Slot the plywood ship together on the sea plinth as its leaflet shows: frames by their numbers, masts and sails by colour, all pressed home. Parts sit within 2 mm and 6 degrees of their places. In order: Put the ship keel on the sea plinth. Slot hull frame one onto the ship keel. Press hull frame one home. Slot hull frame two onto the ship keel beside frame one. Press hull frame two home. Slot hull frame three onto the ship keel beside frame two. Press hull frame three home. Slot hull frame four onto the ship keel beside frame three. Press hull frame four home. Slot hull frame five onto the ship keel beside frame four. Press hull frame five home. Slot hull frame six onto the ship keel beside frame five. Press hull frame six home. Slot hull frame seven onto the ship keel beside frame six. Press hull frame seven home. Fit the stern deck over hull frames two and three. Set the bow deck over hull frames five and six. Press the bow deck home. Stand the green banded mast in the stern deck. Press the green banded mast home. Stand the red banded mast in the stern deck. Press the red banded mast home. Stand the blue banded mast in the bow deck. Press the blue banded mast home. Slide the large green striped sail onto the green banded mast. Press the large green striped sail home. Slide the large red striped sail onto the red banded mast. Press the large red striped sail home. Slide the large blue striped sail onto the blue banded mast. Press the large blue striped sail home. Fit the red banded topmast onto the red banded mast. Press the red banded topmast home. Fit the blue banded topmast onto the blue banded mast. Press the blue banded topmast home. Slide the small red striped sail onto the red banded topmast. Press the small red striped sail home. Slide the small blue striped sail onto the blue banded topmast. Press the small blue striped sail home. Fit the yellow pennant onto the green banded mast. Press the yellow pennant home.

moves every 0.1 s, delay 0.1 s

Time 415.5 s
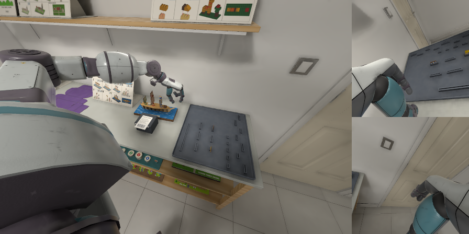C544 R640538276500600500573500568119t521486652i530630654m506630655e645542162 L504619411510600500401510488014t521466653i523418655m508446593e381545354 E548544

L552518482500504500500
L551518482500505500500e535517521
L551517482500505500500
L552516482501504500500
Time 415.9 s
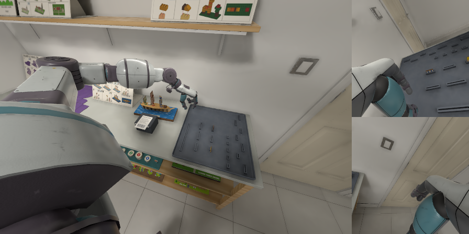C544 R640537275500600500573500568119t521486652i530630654m506630655e645542162 L526626404509600499401509494014t521466653i523418655m508446593e396553363 E548544

L552517481501504500500
L552518482500505500500
L551518483500505500500e543516514
L547517484500505500500e542513512
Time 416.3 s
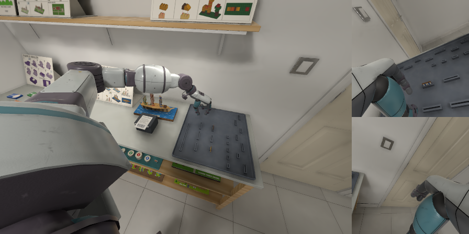C544 R640537275500600500573500568119t521486652i530630654m506630655e645542162 L548633396508600498400508501014t521466653i523418655m508446593e414560370 E548544

L541515486500504500500
L529514489
L518510493
L508505497501500499500
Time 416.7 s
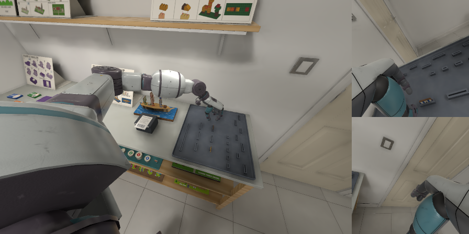C544 R640538276500600500573500568119t521486652i530630654m506630655e645542162 L563640391507600497400508505014t521466653i523418655m508446593e426565373 E548544

hold
hold
hold
L500508498t500499500i500502500
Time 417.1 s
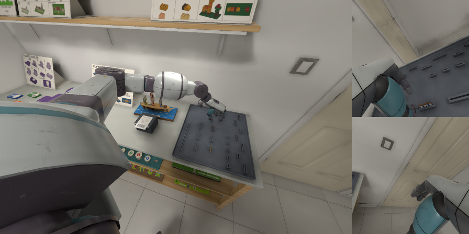C544 R640537276500600500573500568119t521486652i530630654m506630655e645542162 L564640391508600498400508505014t521466653i523418655m508446593e426565373 E548544

L499516497t501496500i501505500
L499520497500501500500i501506500
L499516498500501499500t500496500i500506500
L500515498t500496500i501505500
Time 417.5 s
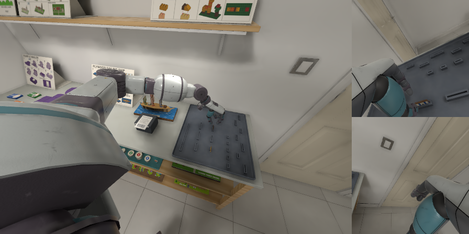C544 R640538276500600500573500568119t521486652i530630654m506630655e645542162 L564646390508600498401509506008t522463653i524423655m508446593e427568372 E548544

L500513499i501506500
L500508500t500496500i501506500
Lt500496500i501506500
L500501500t500496500i501506500
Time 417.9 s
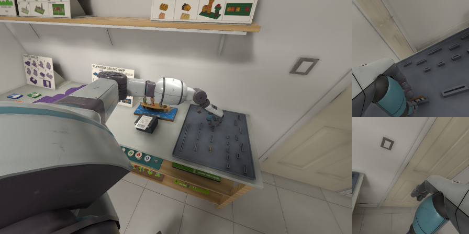C544 R640538276500600500573500568119t521486652i530630654m506630655e645542162 L564651390509600498401509506000t522458653i525430655m508446593e427570372 E548544

Lt500496500i500505500
Lt500496500
Lt500496500
Lt500498499i501505499m500500499
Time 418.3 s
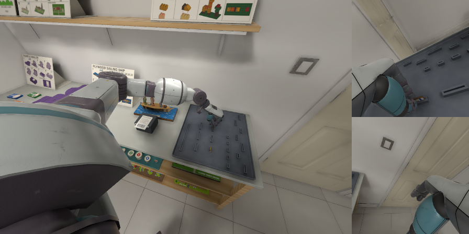C544 R640538276500600500573500568119t521486652i530630654m506630655e645542162 L564651390509600498401509506000t522455653i525434655m508446593e427570372 E548544

Lt500495498i501508498m500500496
hold
Lt500494498m500500496
Lm500500496
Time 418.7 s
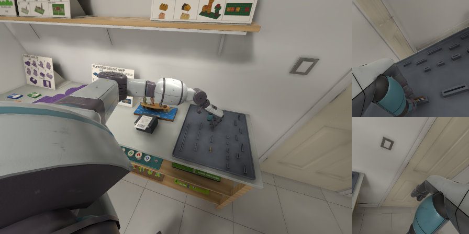C544 R640538276500600500573500568119t521486652i530630654m506630655e645542162 L564651390509600498401509506000t521455653i525436655m508446589e427570372 E548544

Lm500500496
L499499500m500500496
L499495500
L499490501m501500496
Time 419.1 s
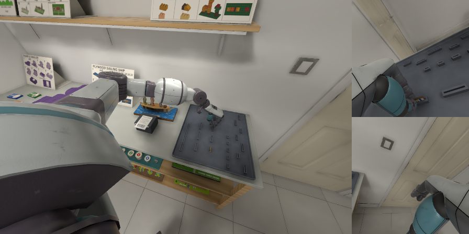C544 R640538276500600500573500568119t521486652i530630654m506630655e645542162 L564650389509600498401509506000t521455653i525436655m508446584e427570372 E548544

L499486501
L498482502e497489502
L492477503
L484471508500499500500
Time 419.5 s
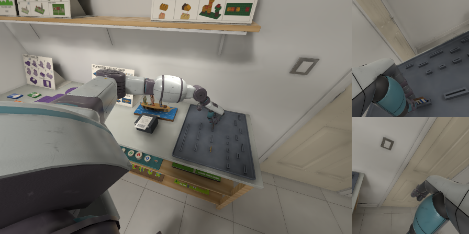C544 R640537275500600500573500568119t521486652i530630654m506630655e645542162 L563643390509600498401509506000t521455653i525437655m509446581e425566373 E548544

L471471513
L461473518499498500500
L454477521
L452478522500499500500
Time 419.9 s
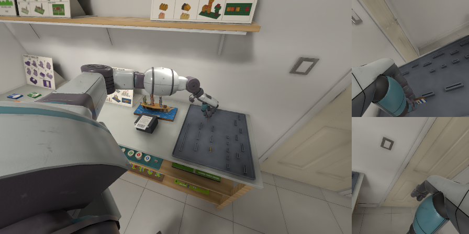C544 R640537275500600500573500568119t521486652i530630654m506630655e645542162 L548632397509600498401509504000t521455653i525437655m509446581e412560369 E548544

L452480522500499501500
L452480522500498501500t502493499i501505499m500499500e466481487
L452481522e467480486
L452480522500499500500
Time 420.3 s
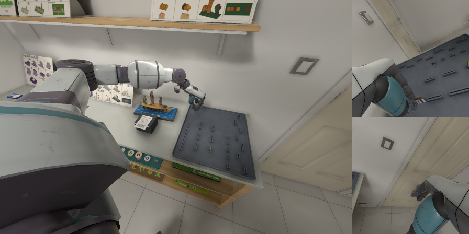C544 R640537275500600500573500568119t521486652i530630654m506630655e645542162 L528623405509600499400509502000t521454653i525436655m509445581e397552363 E548544

L452481522499499500500
L452480523499498501500
L452481523
L453480522500500501500
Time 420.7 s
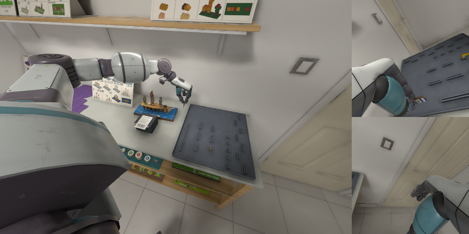C544 R640537275500600500573500568119t521486652i530630654m506630655e645542162 L508615414509600499400509500000t522454653i525435655m509445581e385547357 E548544

L452481522
L453480522
L452482522
L452484522
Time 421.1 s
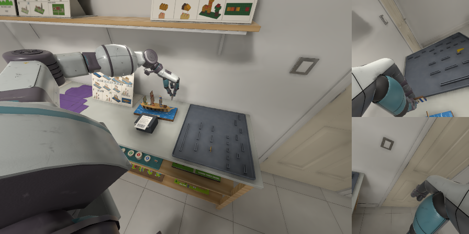C544 R640537275500600500573500568119t521486652i530630654m506630655e645542162 L488607423509600499400509500000t522454653i525435655m509445581e377542351 E548544

L455490521
L462498518
L475508512
L488513506
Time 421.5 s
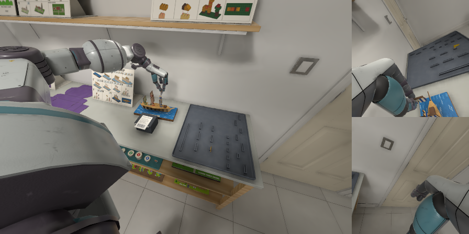C544 R640537275500600500573500568119t521486652i530630654m506630655e645542162 L472606430509600499400509500000t522454653i525435655m509445581e374540348 E548544

L497511502
hold
hold
hold
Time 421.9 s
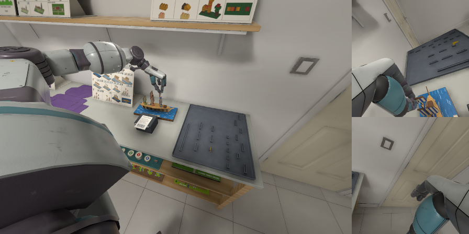C544 R640537275500600500573500568119t521486652i530630654m506630655e645542162 L471608430508600498400508501000t522454653i525435655m509445581e374540348 E548544

hold
L500500500500500501500
L499501500499500502500
L499502500499500502500
L499502501499501502500
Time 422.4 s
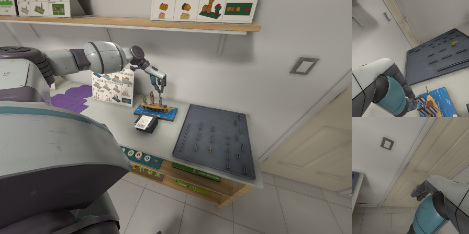C544 R640537275500600500573500568119t521486652i530630654m506630655e645542162 L471608430507600498400507500000t522454653i525435655m509445581e374540348 E548544

L500501501499501502500
L500501501499500502500
L500502500499500502500
L501502500
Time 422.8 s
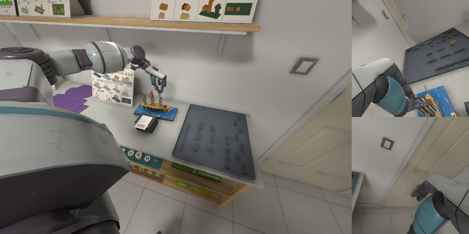C544 R640537275500600500573500568119t521486652i530630654m506630655e645542162 L471609430504600496400504501000t522454653i525435655m509445581e375541349 E548544

hold
L501502501
L500503500
L500504500
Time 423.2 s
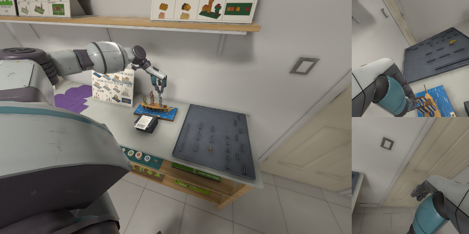C544 R640537275500600500573500568119t521486652i530630654m506630655e645542162 L471610430503600496400504501000t522454653i525435655m509445581e376541350 E548544

hold
hold
hold
L500503500
